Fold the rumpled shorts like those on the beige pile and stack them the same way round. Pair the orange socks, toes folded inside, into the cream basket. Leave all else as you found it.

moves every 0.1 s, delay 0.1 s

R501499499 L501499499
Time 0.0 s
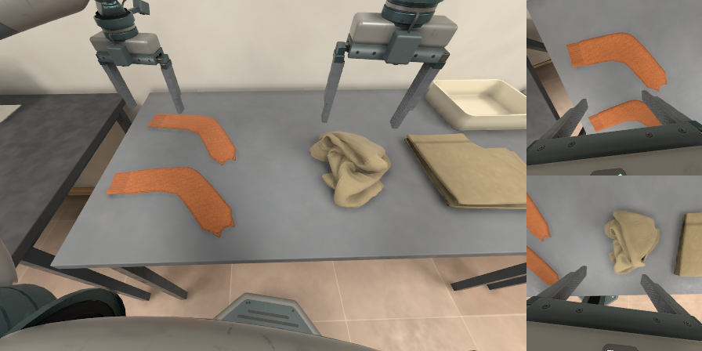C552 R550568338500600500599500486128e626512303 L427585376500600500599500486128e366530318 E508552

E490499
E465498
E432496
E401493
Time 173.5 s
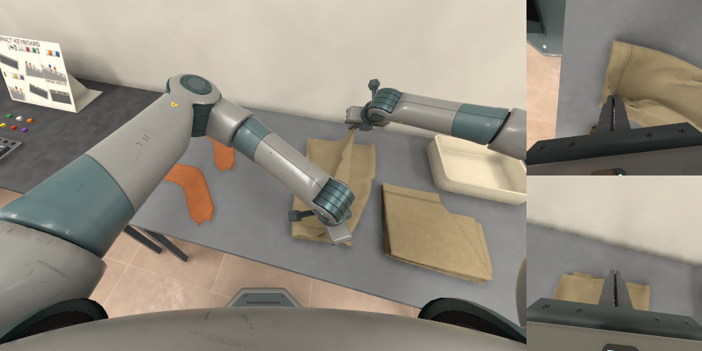C555 R592644411509581558599500485003e637567308 L554656309529595513479493597004e464566340 E500554

R526519492 L516509495503511501500
R525517493 L516507494503511500500
R524517492 L515507495504511501500
R524516493e507502491 L515506495504512501500
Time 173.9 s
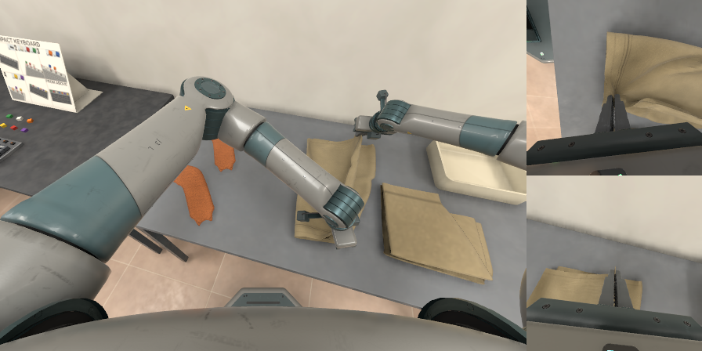C555 R599650409508581558599500485003e641569304 L559659308529595513490489599004e470566338 E500554

R524515493 L514505495503512501500
R523513493 L513504495503512501500
R523511492 L513503495503511501500
R521510492 L512502495503511500500
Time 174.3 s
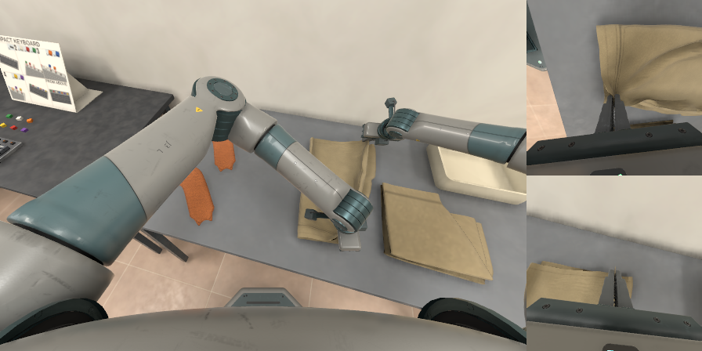C555 R609656407508581558599500485003e643570300 L565662306529595513506485599004e476565336 E500554

R515506495 L508501497503507500500
R507502497
hold
hold
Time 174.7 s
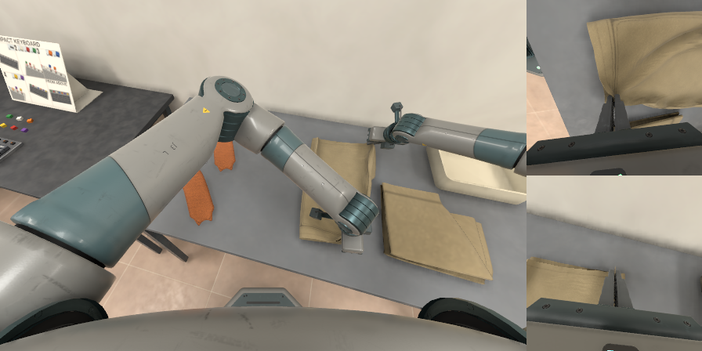C555 R614659406508581558599500485003e645570297 L568662306530594513514482597004e480564335 E500554

hold
hold
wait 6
R500501498 L500501498
R501504496 L501503498
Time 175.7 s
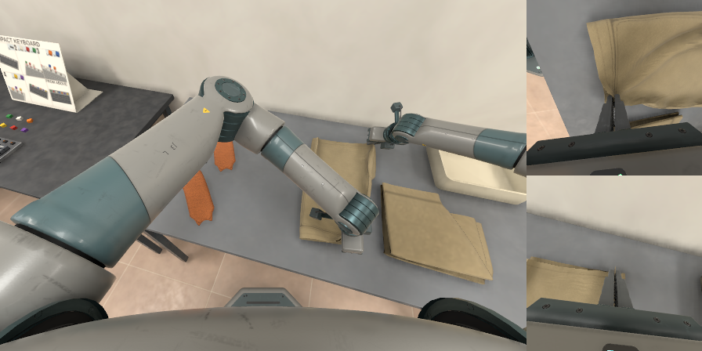C555 R614659405509581558599500485003e645570297 L568662306530594513514482597004e480564335 E500554

R503506495 L502505498
R504507495500500500529 L502505498500501500521
R505505495 L501503497
R505501496500500500526 L500501495500500500512
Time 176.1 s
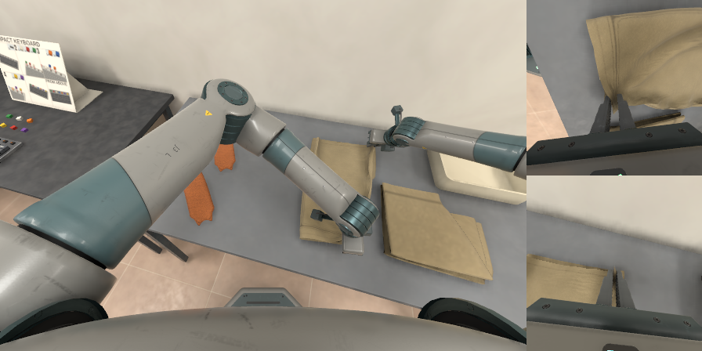C555 R615662404508581558599500485023e646571296 L569664305530594513515482597025e481565334 E500554

R507496496 L499497493
R508492496 L498493491
R510490496 L497491491
R510488496500500500506 L497489491500500500506
